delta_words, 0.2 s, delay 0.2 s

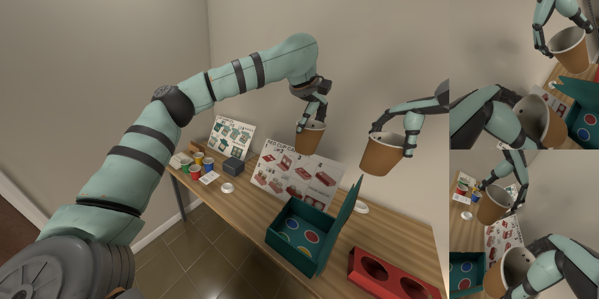R 375 172 308, 0 100 0, 0 0 100, 67, tips 13 -6 105, 17 75 106, 3 74 105. L 245 172 410, 0 100 0, -87 0 -48, 70, tips 12 6 104, 17 -81 106, 3 -72 106. Base. Head 34 29. Camera 1491, -1 51 86, 100 2 0

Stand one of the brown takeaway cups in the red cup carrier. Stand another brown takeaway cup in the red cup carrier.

R right 1 away 1 close 15t499511502i500496501m500493499 L right 1 away 1 close 15t500489502i500504501m500508499 B492371556
